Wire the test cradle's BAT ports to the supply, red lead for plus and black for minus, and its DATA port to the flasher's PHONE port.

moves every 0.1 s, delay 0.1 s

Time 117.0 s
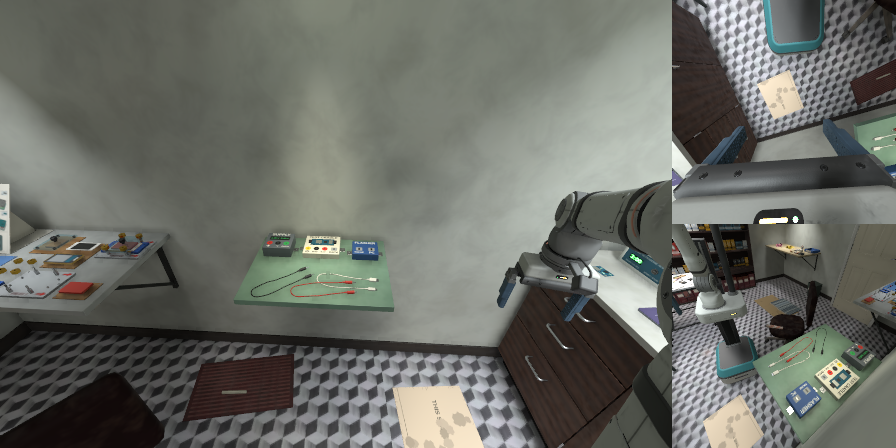C531 R603608344501600500404501529110e554520269

hold
B502500502
B507500507
B514500515
B522501525
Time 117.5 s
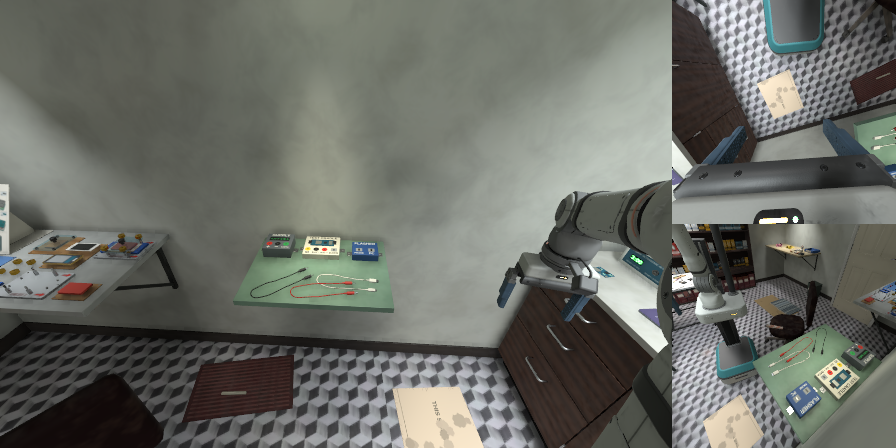C531 R603608344501600500404501529110e554520269

B529501535
R499500501 B536502545
B542502553
B547503559
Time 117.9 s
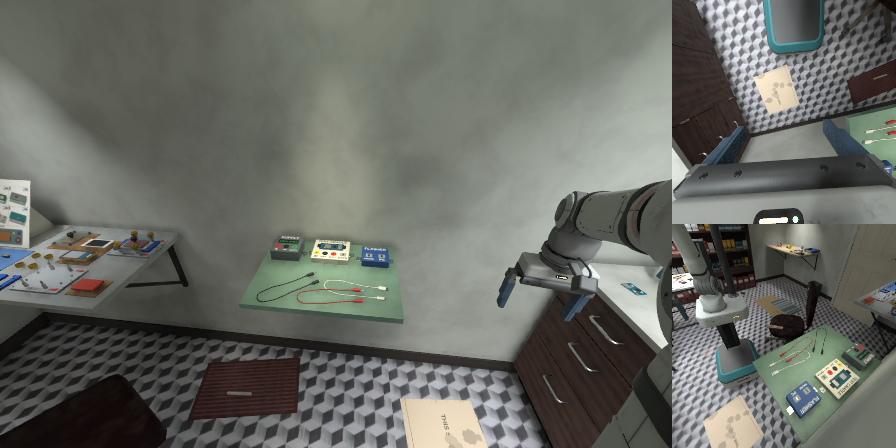C531 R602608344501600501404500529110e554520269

B550503563
R500500500 B553505567
B554506569
B554507569
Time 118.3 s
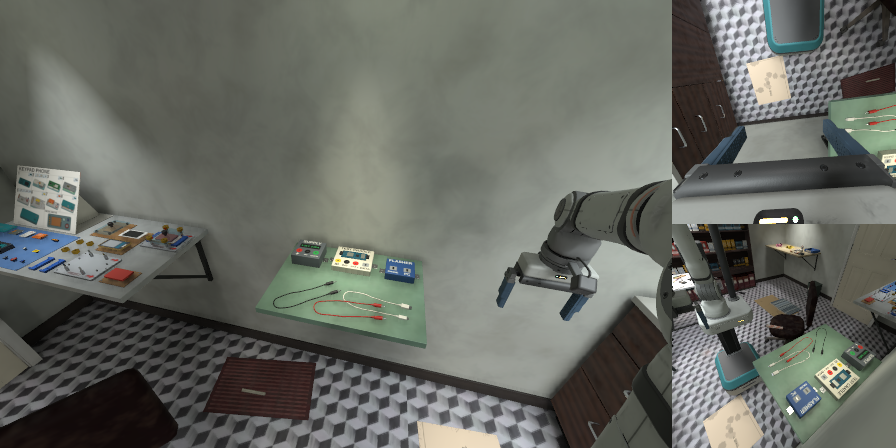C531 R602608344501600500404501529110e554520269

B553508566
B551509558
B547510548
B542510538
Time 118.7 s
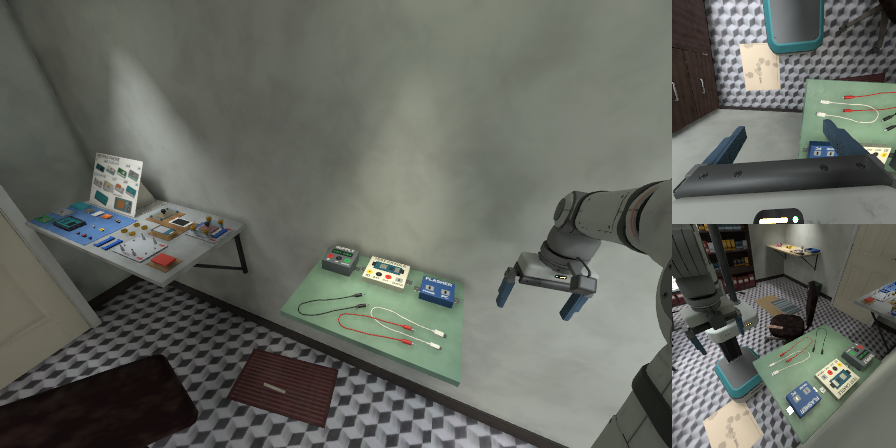C531 R603608344501600500404501529110e558520269

B535512533
B531511525
R504501497 B525513516
R502502500 B515514510
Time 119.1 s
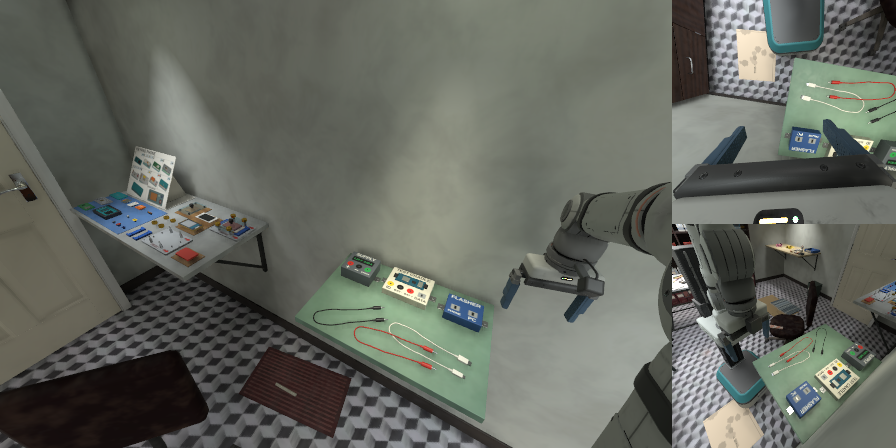C532 R606608343501600500404501529110e559520268

B508515504
hold
hold
hold
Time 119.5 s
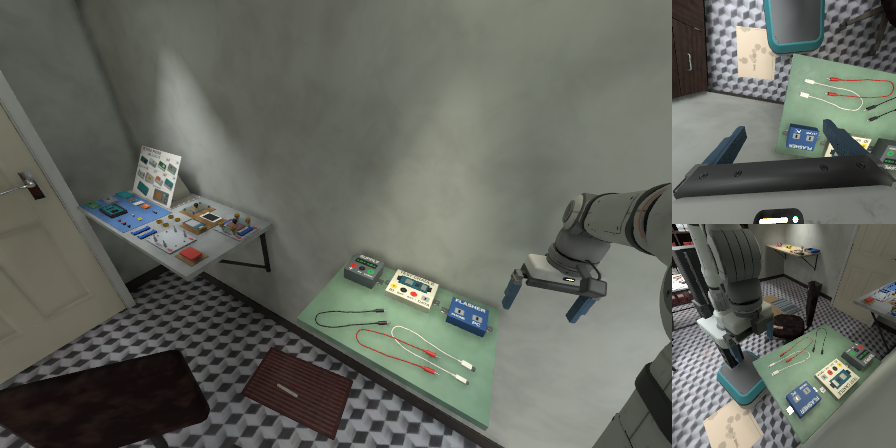C531 R606608343501600500404501529110e559520269

R501502502
hold
hold
hold
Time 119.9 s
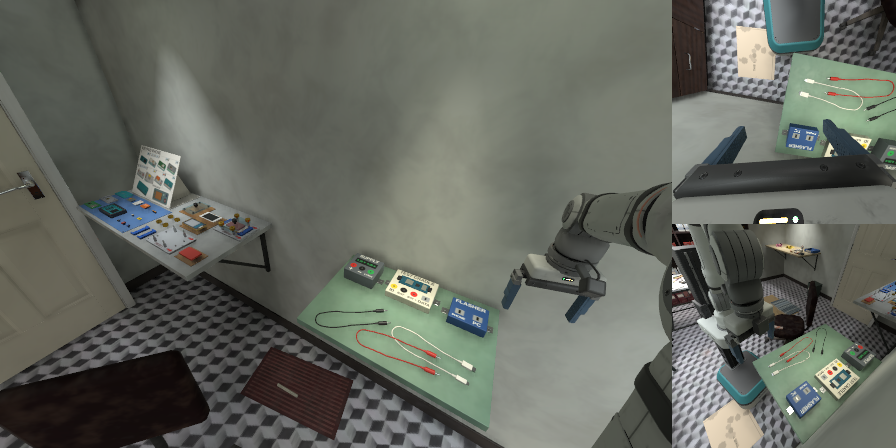C532 R606608343501600500404501529110e559520269

hold
hold
R496505500498495498460 B500500500
R489509500495489496460
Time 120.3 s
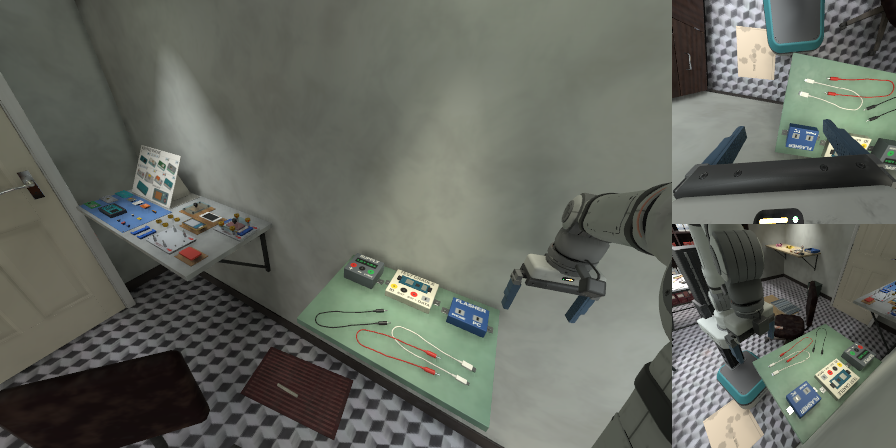C532 R605609343502600499404502527110e559520268

R479513500491482493460
R473518502489477492460
R469524505487474491460
R466525505486473491460
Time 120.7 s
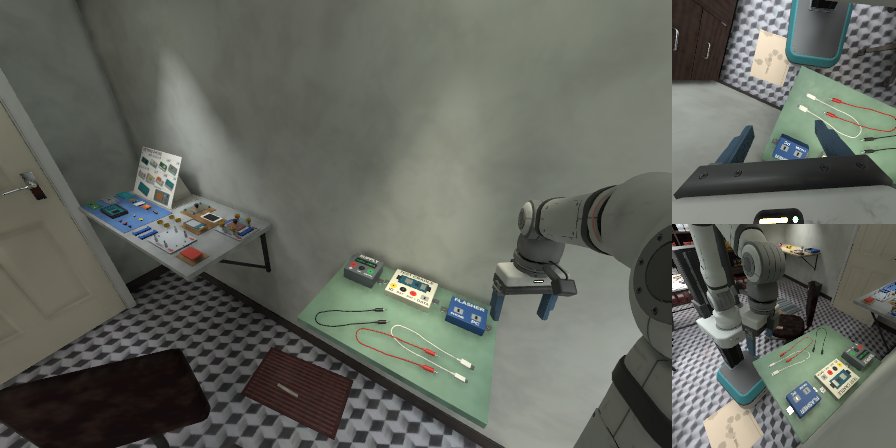C531 R594615345515598488401514496078e555521274

R467525503486472491460
R470525500487472492460
R471526498487472493466
R471530502486472492500
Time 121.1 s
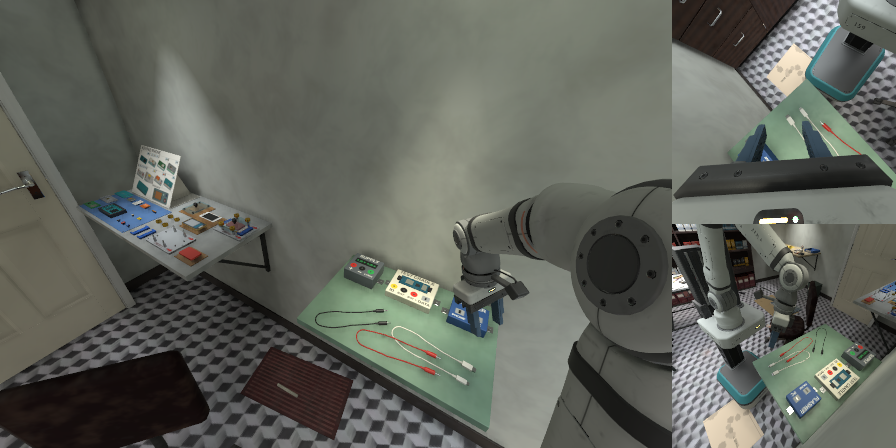C531 R581625344534592479413521455042e551522279

R472533505485473492500
R473535504485473492500
R475539502484474493500
R477542503483475493500
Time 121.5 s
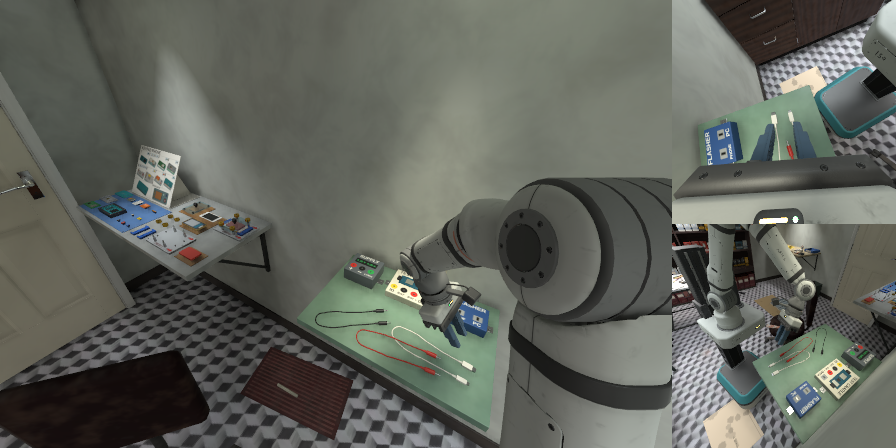C532 R569639346553582476440517422026e544526291

R483544503484480494500
R488542502486484495500
R494536501490491497500
R498528501493496498500
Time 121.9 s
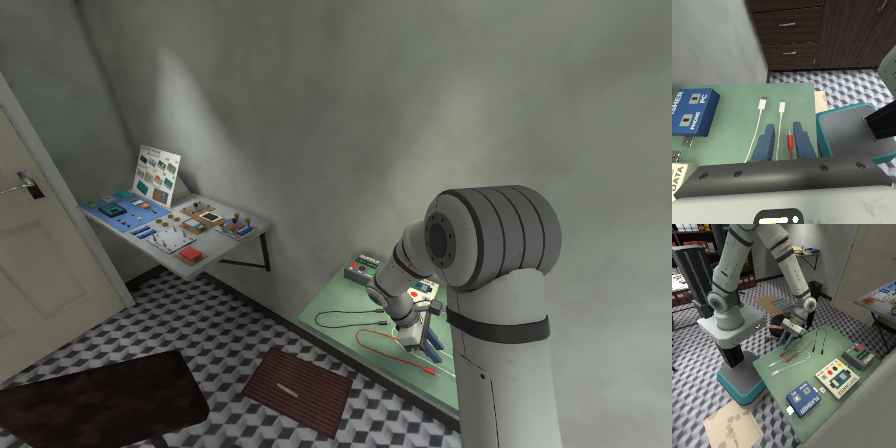C532 R563655346565572475460503408026e537536307

R501520501
R501514500
R501508500500500501500
R501506500
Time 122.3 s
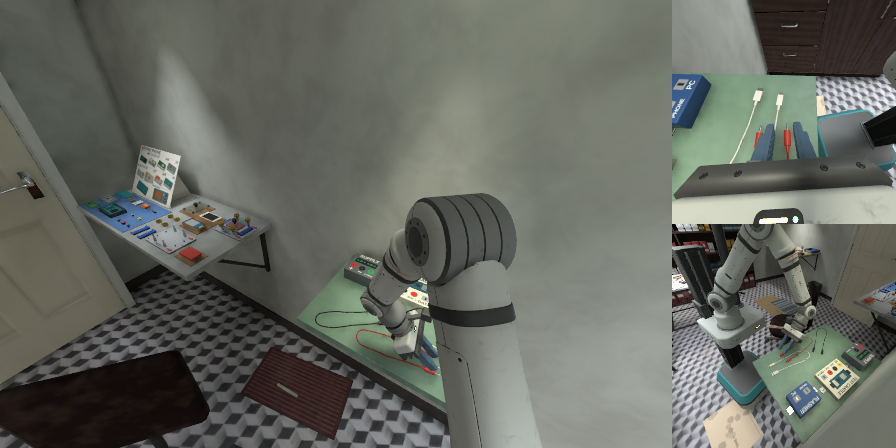C532 R563661346565571473461501408026e536540312

hold
hold
hold
hold
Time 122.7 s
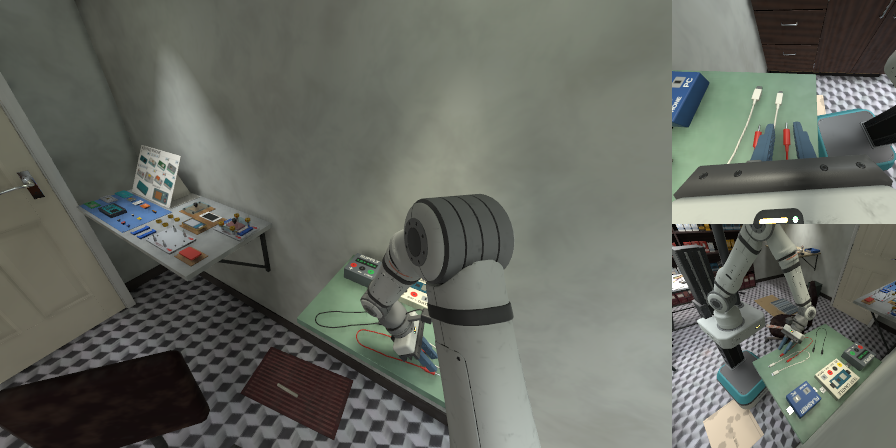C532 R563662346565571473461500408026e536540313

hold
R502502501
R503503501
hold
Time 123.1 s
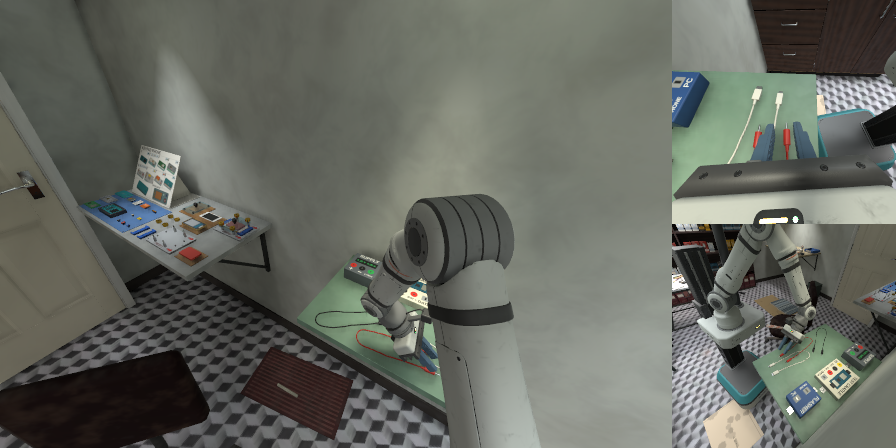C532 R563662346565571473461500408026e536540313

hold
R501501501
hold
R500503501500501500500
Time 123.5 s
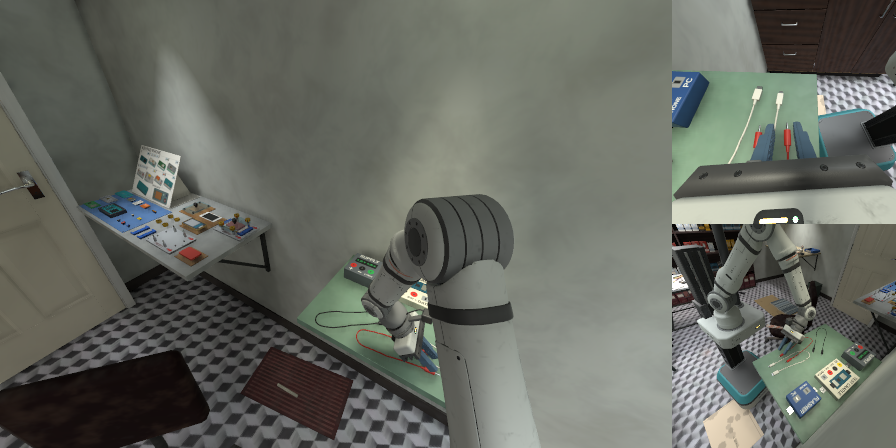C532 R563662346565571473461500408026e536541313

R498508501499502500500
R497511501499503500500
R498512500500504500500
R499512500500503500500
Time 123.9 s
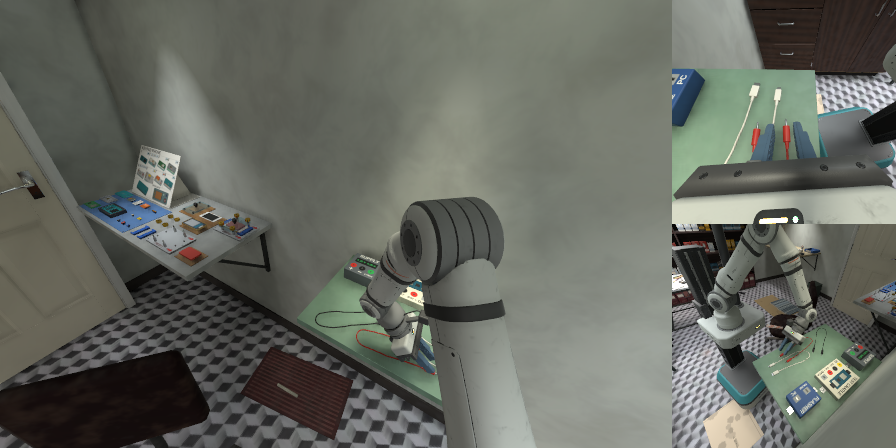C532 R562665346564571470458500409026e535543316

R500513500
R501514501
R501512501
R502509500
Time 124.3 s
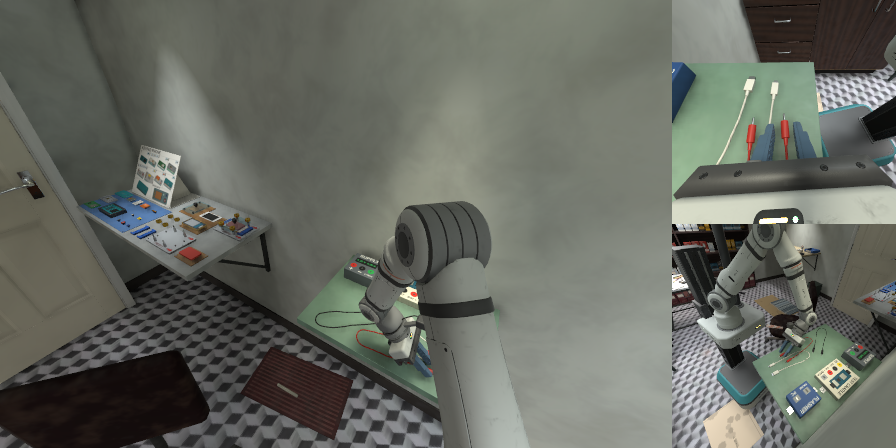C532 R562670346564570469456500410026e535546319

hold
R502505501500500500474
hold
hold
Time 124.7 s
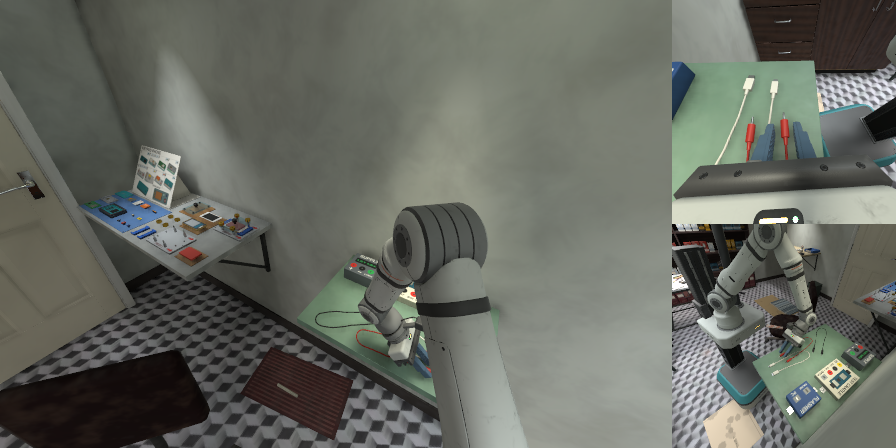C532 R562670346565570469457501410023e534547320

hold
hold
hold
hold
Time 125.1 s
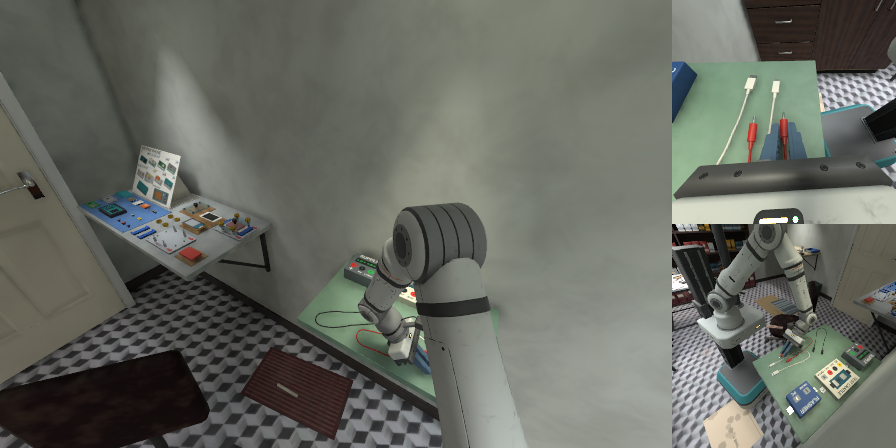C532 R562670347565570470457501410010e534547320

hold
R499494500502500502500
R495482503507499501500
R487473509515498500500
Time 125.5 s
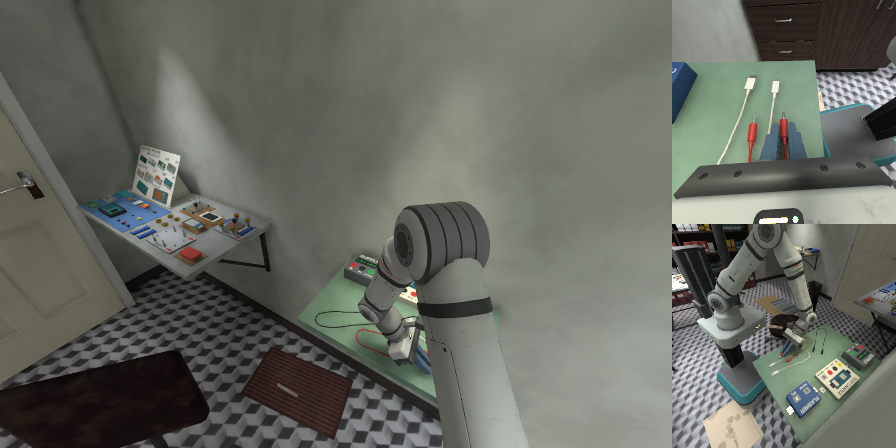C532 R560666347564572473457504410010e534543316

R479473514522498498500
R474476520526499498500
R473480524528500500500
R474484526529502503500
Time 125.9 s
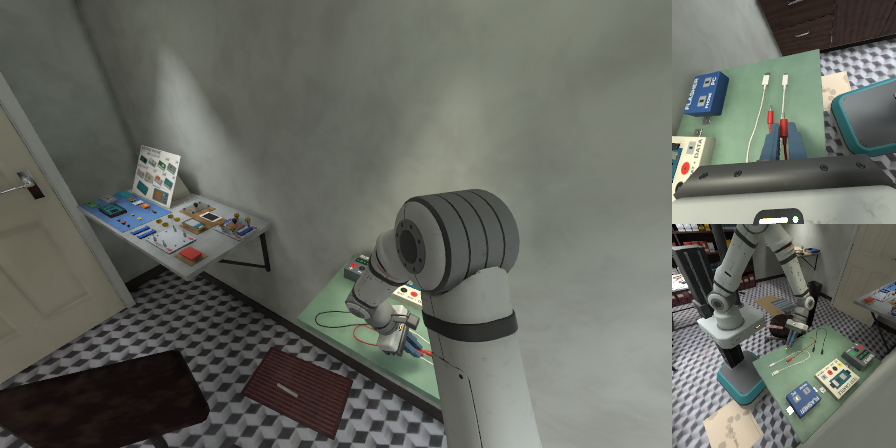C532 R550656354566575499459535416010e530534303

R475487527529503505500
R477489529529506507500
R481491530529508509500
R486492532528510512500
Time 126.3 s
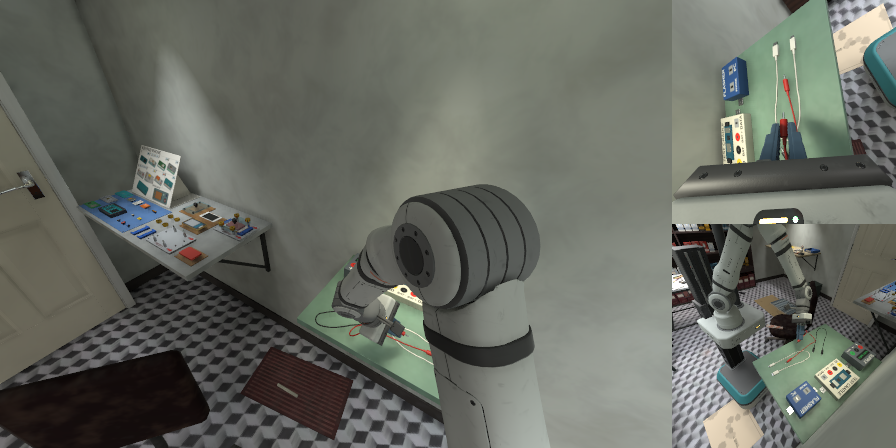C532 R540650366560576526449561440010e528531297

R491493533527511514500
R497494534527513516500
R503496534526515518500
R510497534525517519500
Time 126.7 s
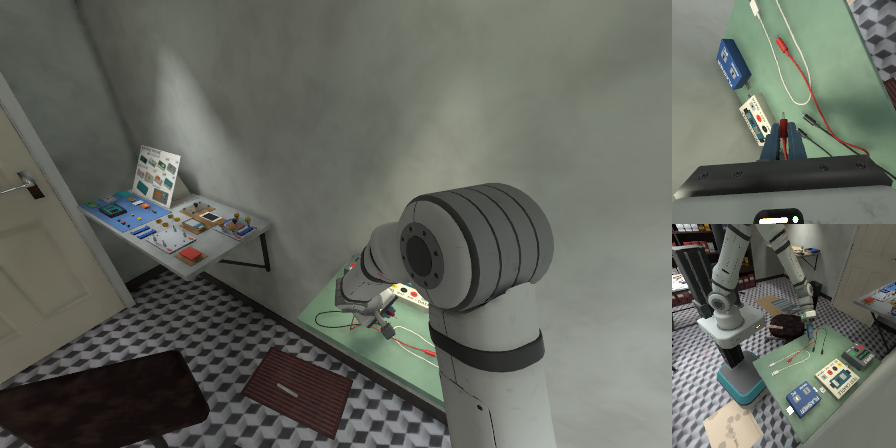C532 R538647379550574544427564475010e531531297

R516499535523518520500
R523501535522520521500
R529501534520521521500
R536502533519522522500
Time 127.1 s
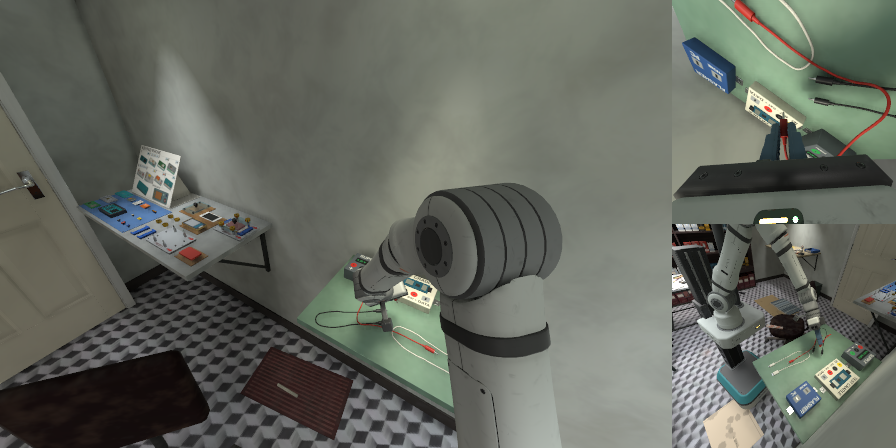C532 R546647393543572554410542515010e536532301

R540504532518522522500
R543507529516521520500
R540508525514518518500
R532510518510514514500
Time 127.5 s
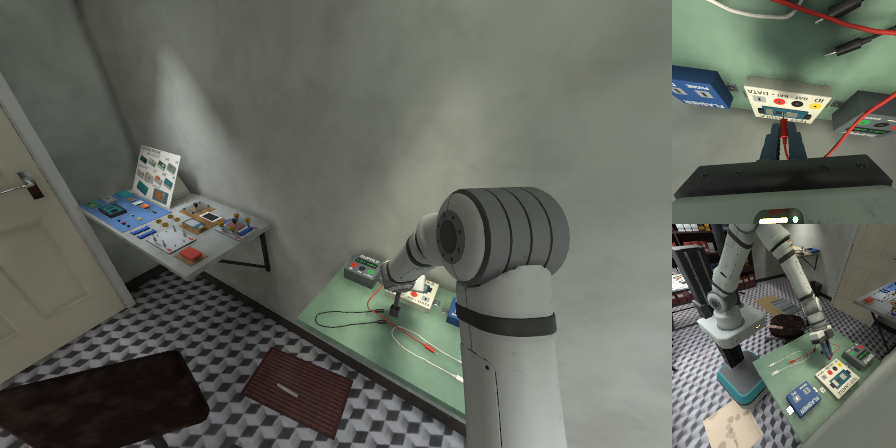C532 R562648404538571559412509546010e545536308

R524512511506510509500
R513512505502505504500
R505512502
R501509500
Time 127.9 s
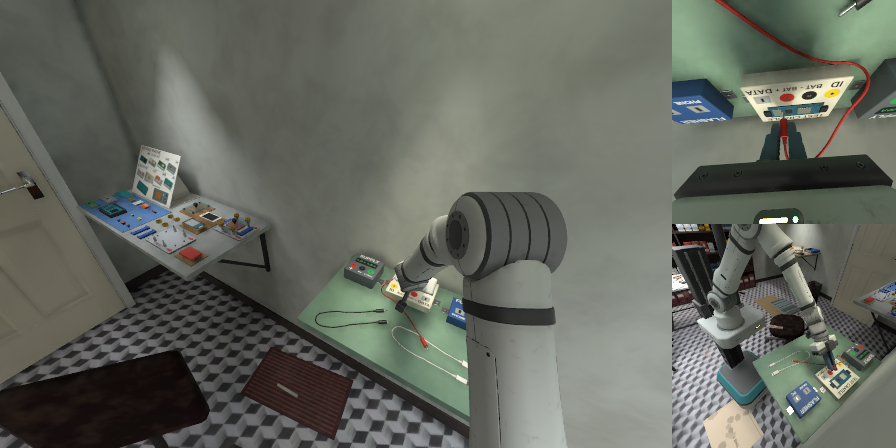C532 R568652407538572559416500554010e548539312

R501507500
hold
hold
hold
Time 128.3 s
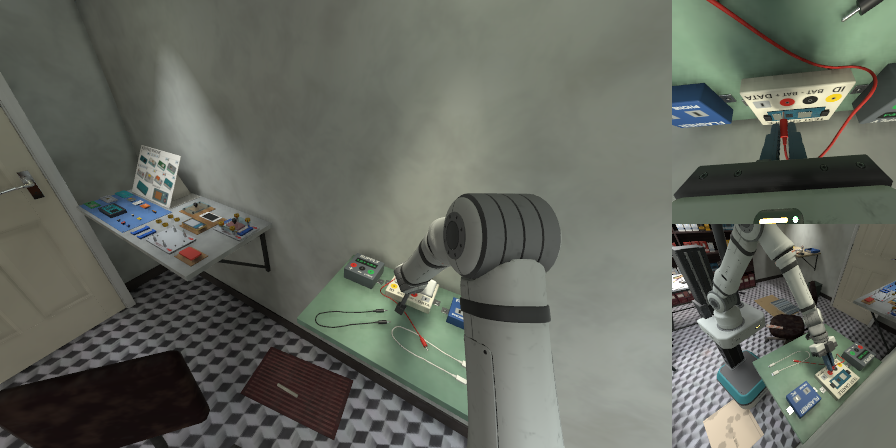C532 R568654407538572559416500554010e548540313

hold
hold
hold
R501503500
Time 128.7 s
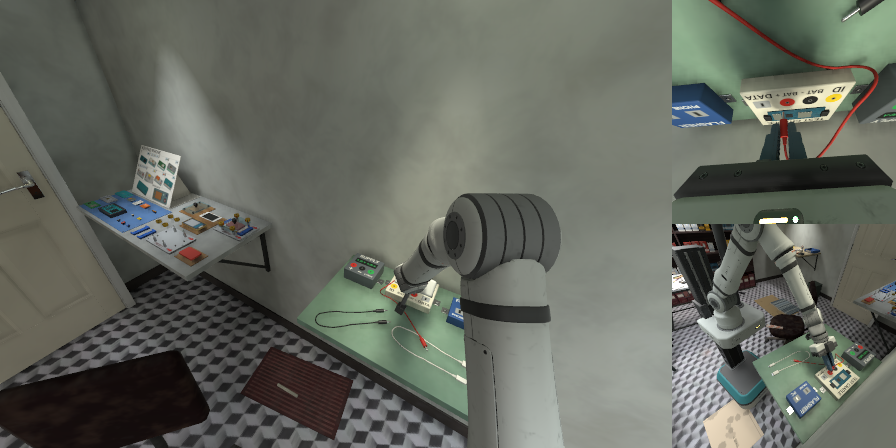C532 R568654407538572559416500554010e548540313

hold
hold
hold
hold
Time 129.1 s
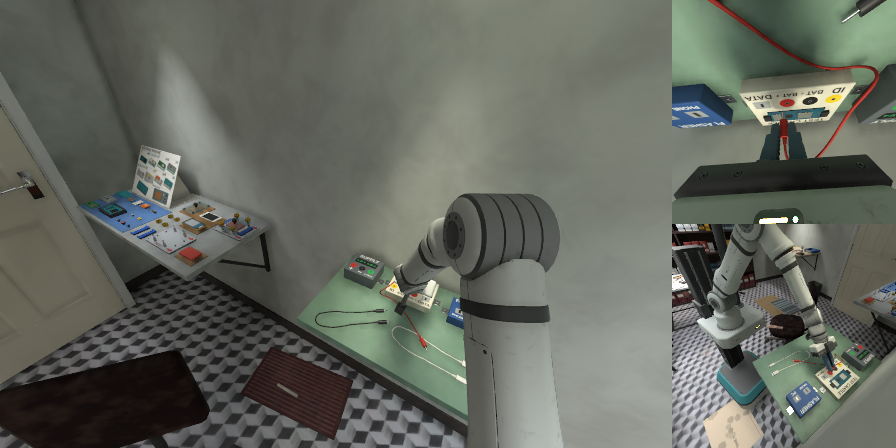C532 R568654407538572559416500554010e548540313

R500504501
R498505501500500499500
R497506501500501498500
R497506501
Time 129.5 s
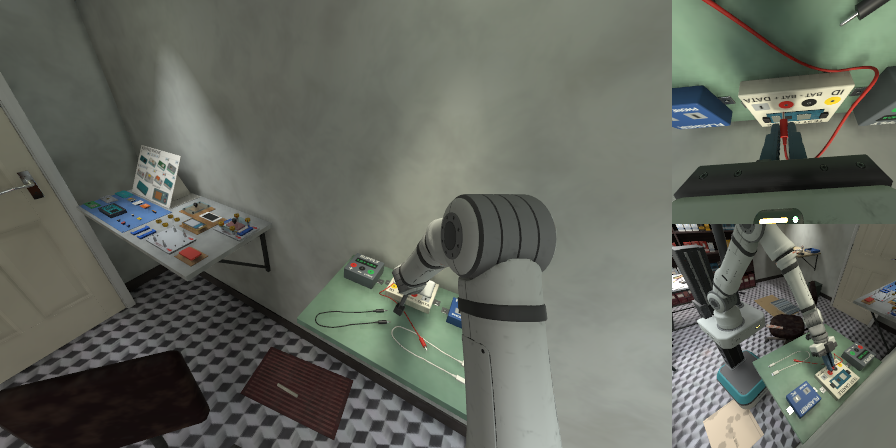C532 R567655407539571559416501555010e547540314

R498506501501500499500
R499506501
R500507501500500500500
R501508501
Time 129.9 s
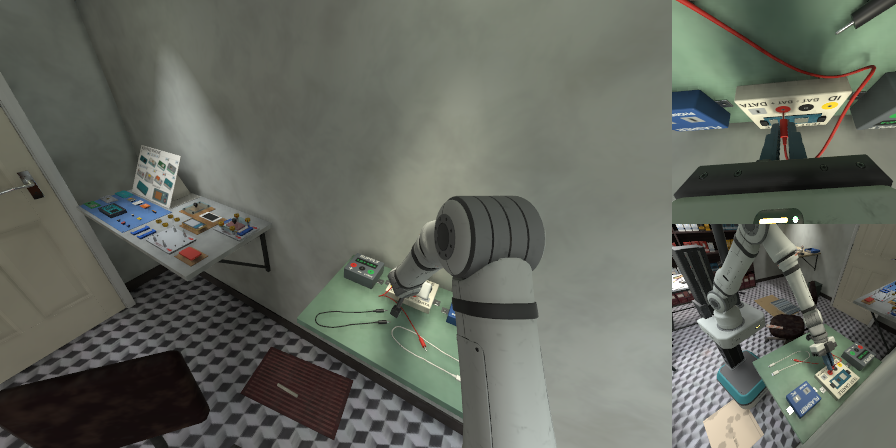C532 R566657408540570559416501555010e546542315

R502508500
R502508500
R502509501500500500500
R502509501
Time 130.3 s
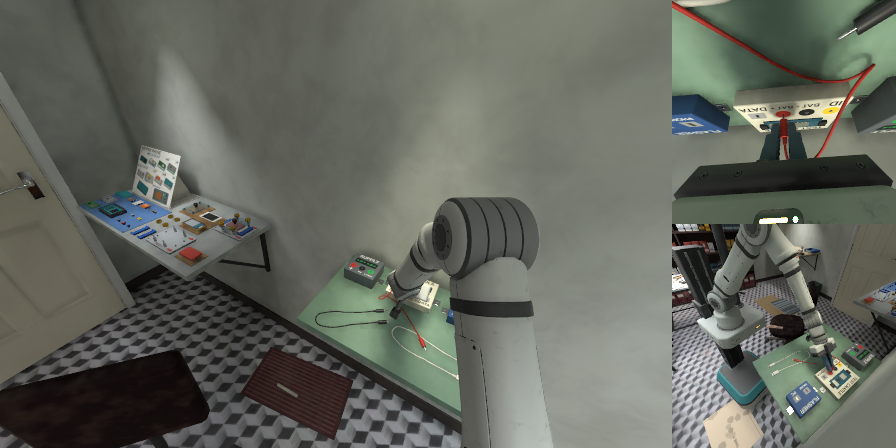C532 R566659408540570559416502555010e546543317

R502510501
R502510501
R502512501
R502513502
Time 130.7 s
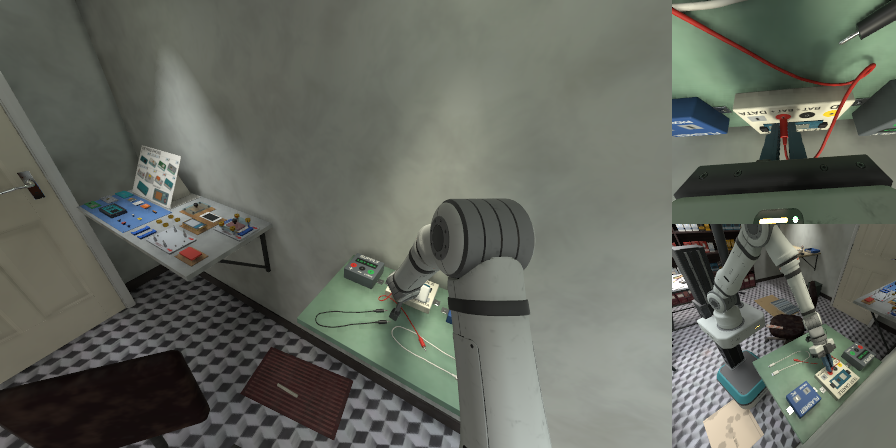C531 R566660408541569560416502555010e546544318

R503515502
R503517502
R503516502
R502503501499500500500
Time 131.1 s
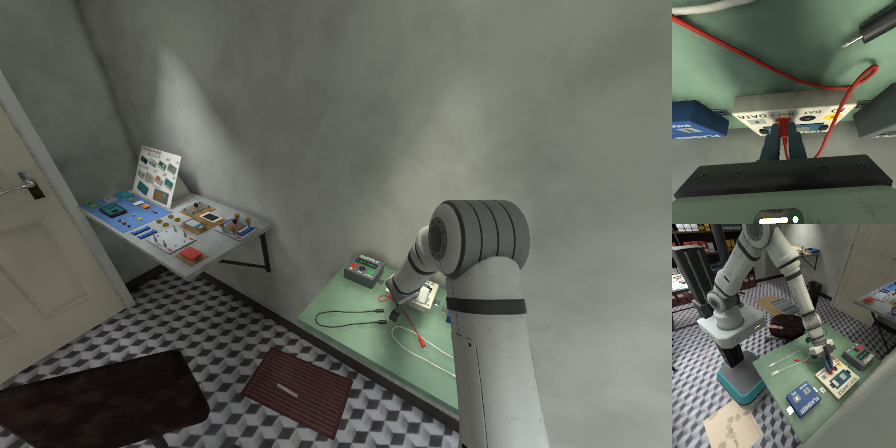C531 R566661409541569560417501555010e546545320

R501503501498500501500
hold
hold
hold
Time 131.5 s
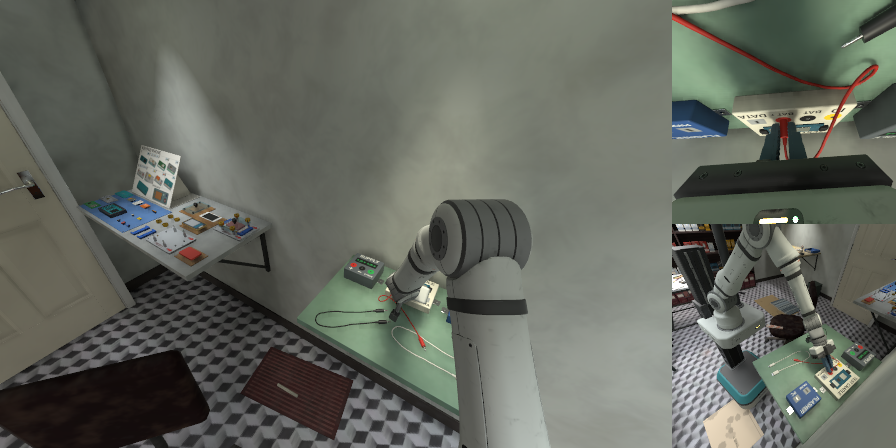C532 R566661408541570559417502555010e546544318

hold
R501502500
R502500500
R502500500499500501500
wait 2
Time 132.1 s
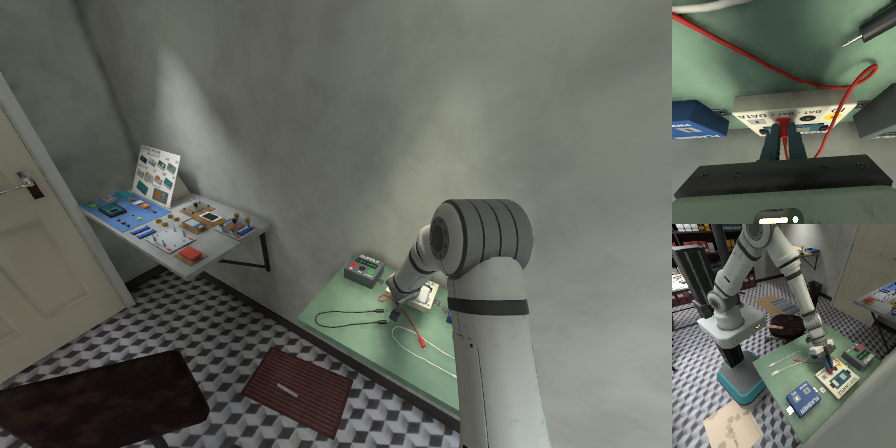C532 R566661407540571559417502555010e546544317

hold
R501501500500500500515
hold
R498498495
R495496490500500499500
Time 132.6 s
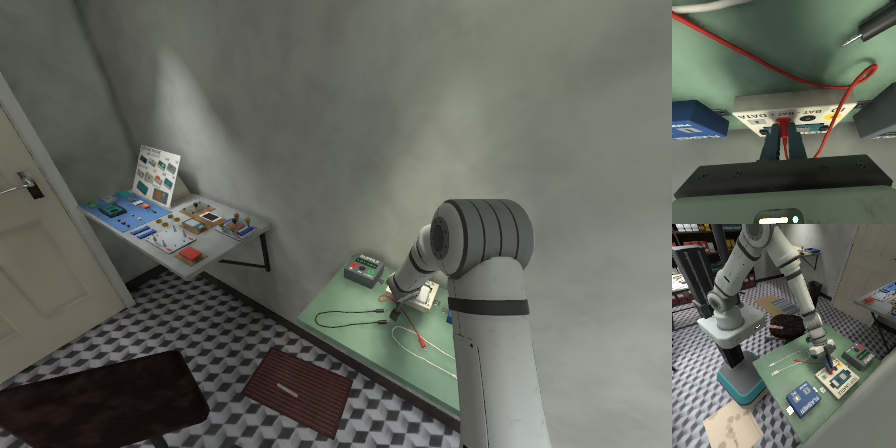C532 R566661408540570559417502555016e546543317

R494495486498499496500
R496495486496498492500
R500496484491498487500
R502497482487498482500
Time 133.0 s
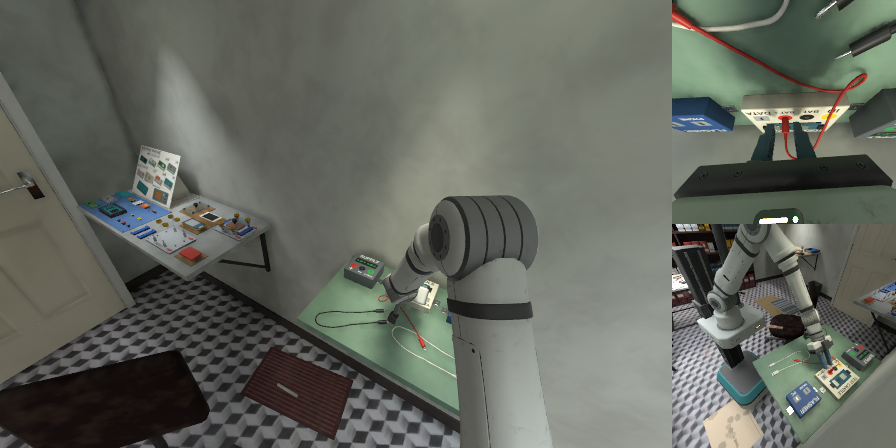C532 R564658402544569557416510553025e543541314

R503497480483499480500
R503498479481500480500
R504498480478501483500
R505499480475502485500
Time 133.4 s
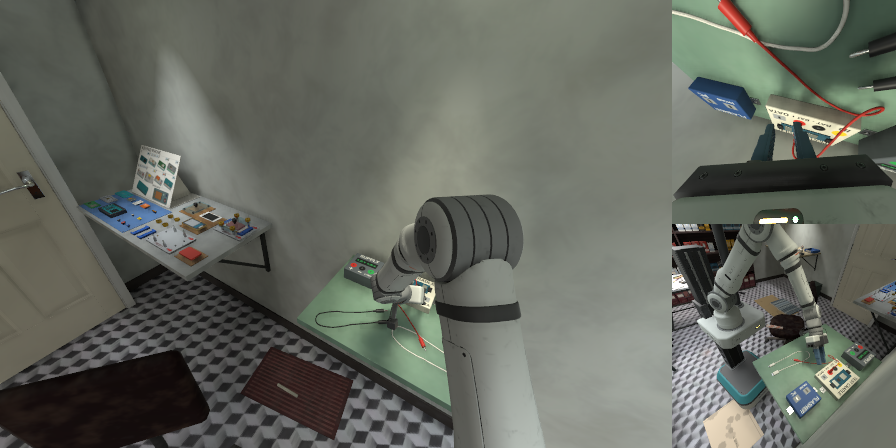C532 R564656394562566541423544546025e537542314

R505500480474503489500
R504502480473503492500
R503501480473504497500
R502502481472504500500
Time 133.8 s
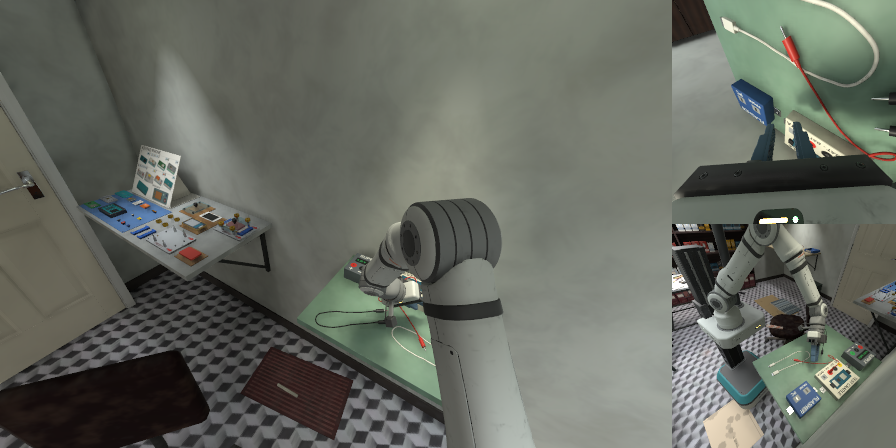C532 R565655385573567514432568528025e535545318

R502503482473505504500
R501503483474505507500
R501503484475505510500
R500503485476504512500
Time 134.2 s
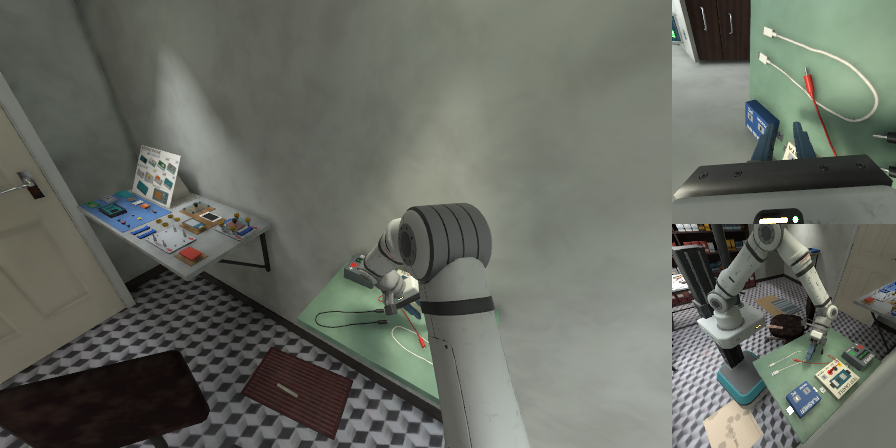C532 R565655378569571484429570506025e537548322

R500504486478504515500
R499504487479504517500
R499504488480503518500
R498505489482503519500
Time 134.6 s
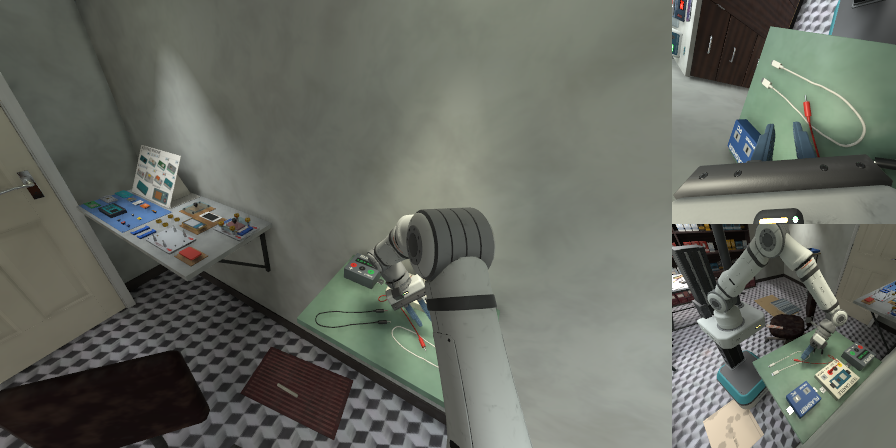C532 R565656372551575458416553491025e543552326

R498505490484503521500
R498506490485503522500
R498506491486502522500
R498506493488502521500
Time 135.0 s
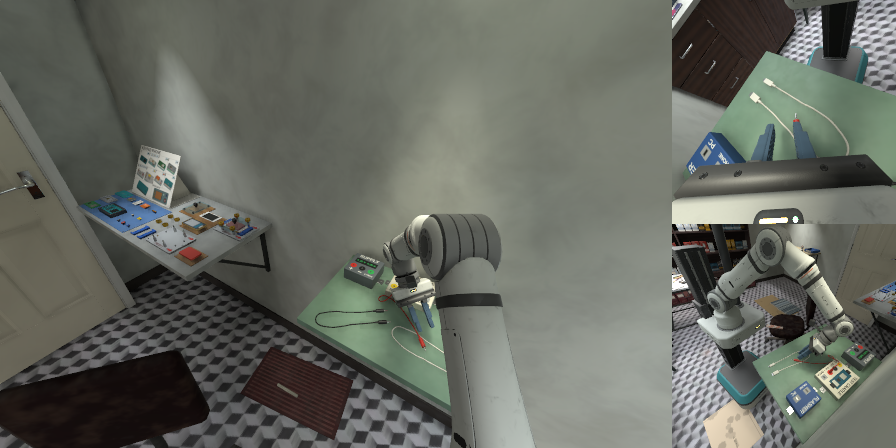C532 R563658368527574439404523485025e549557330

R499507496491502517500
R500509497494502511500
R500510498497501506500
R500510499
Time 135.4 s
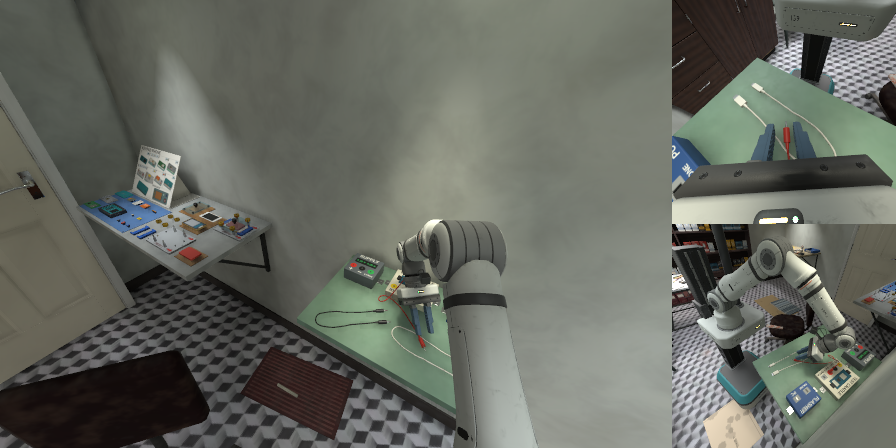C532 R563661365511571430401501486025e553562333

R501509500
R502507501
hold
hold
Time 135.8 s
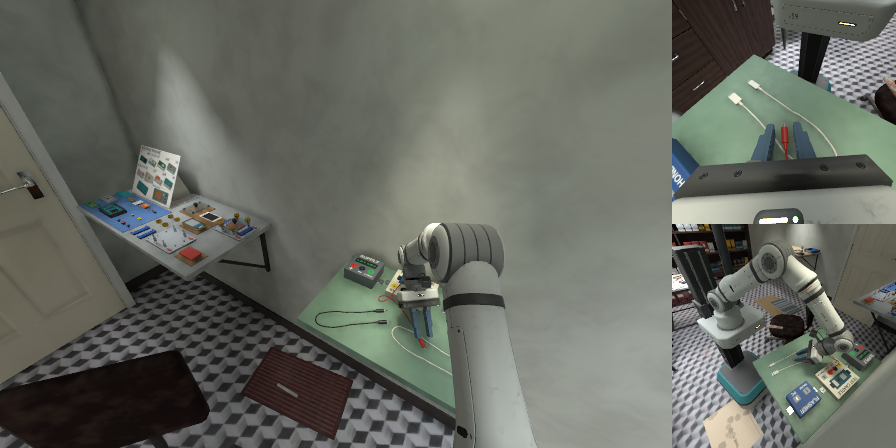C532 R563663365510571430401500486025e554563333

hold
R500507497500500500496
R500513494500501500500
R500516495
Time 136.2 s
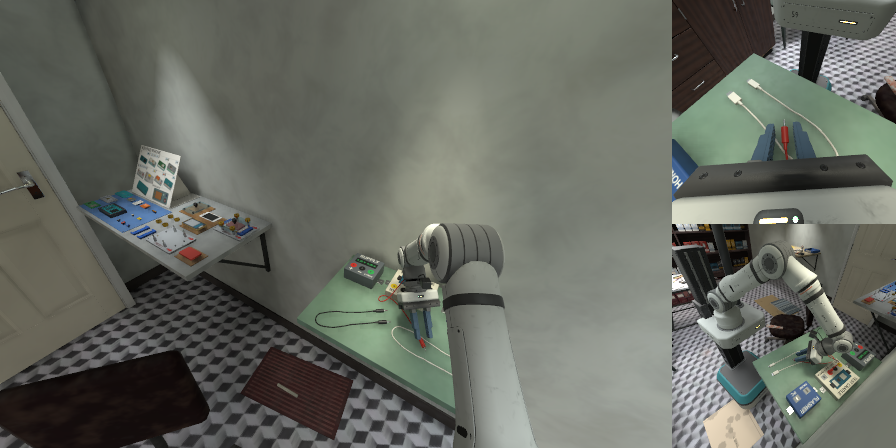C532 R562666364510571430401500487021e554563334

R501514498
R501511500
R501507501
R501504505
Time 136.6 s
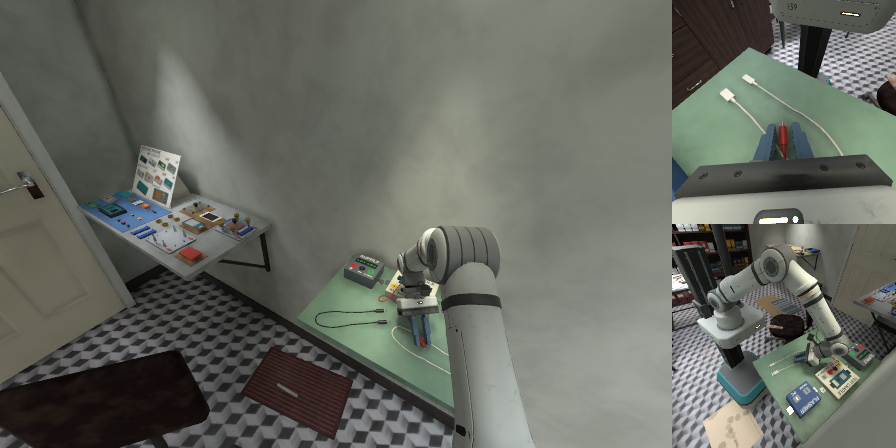C532 R562670364509571430401500487021e554565335

R500502508
R500503507
R501504504
hold
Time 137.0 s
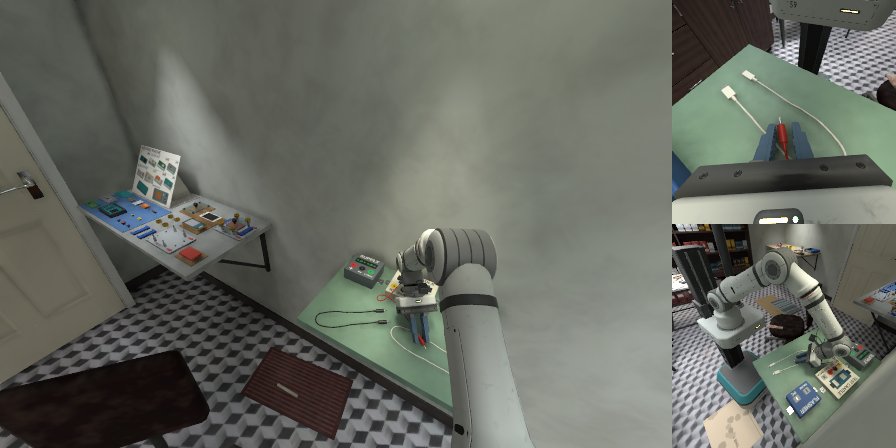C532 R562670366509571430401500487021e554567336

hold
R501504502500500500479
hold
hold
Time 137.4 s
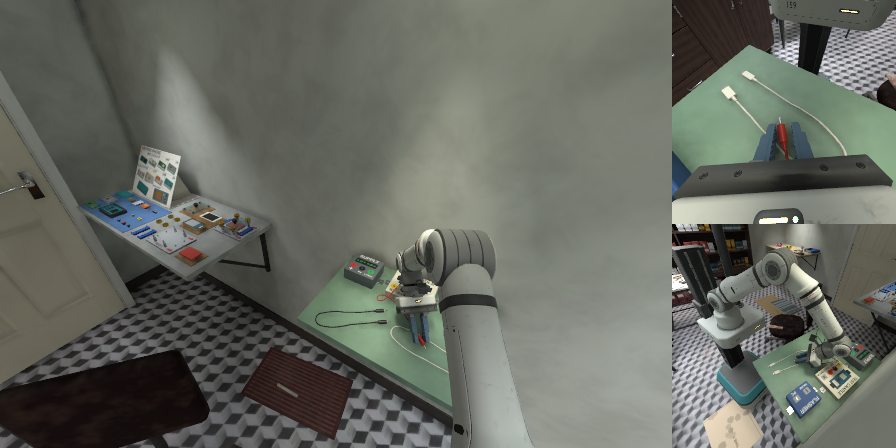C532 R562670366509570430401501487014e554567337

hold
hold
hold
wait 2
R500493503503500499500
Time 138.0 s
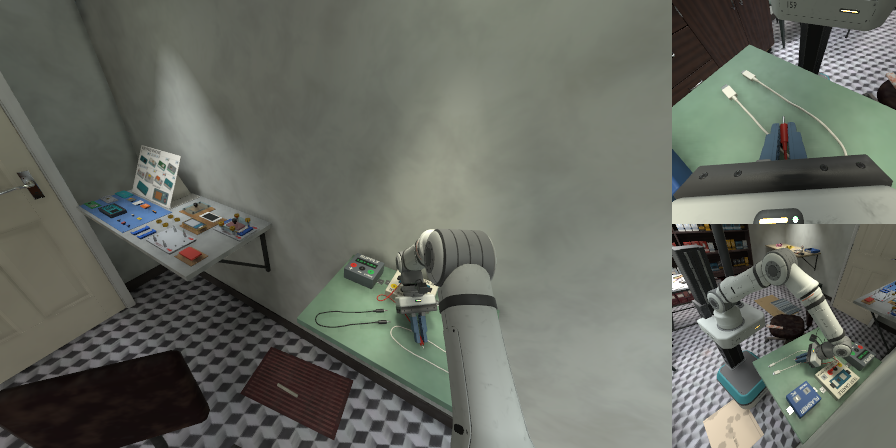C532 R562670366510570430401501487011e554567337

R498482506507499497500
R495474513512499490500
R491474519516499485500
R488478526519500482500
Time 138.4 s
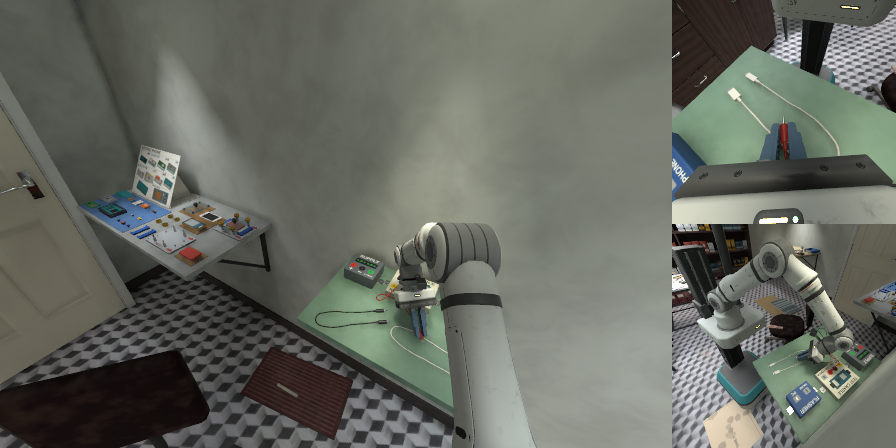C532 R560662370517577439401511487010e549558331

R486481529520500482500
R485484532522501484500
R483486534523501485500
R481488536525501487500
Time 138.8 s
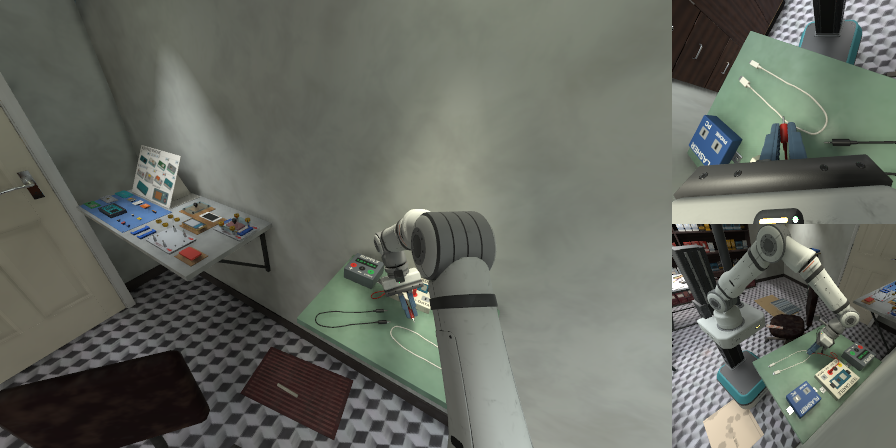C532 R554654382536585462407537495010e540551325

R479489537526502489500
R478490539526503491500
R477491540527503493500
R475492542528503495500
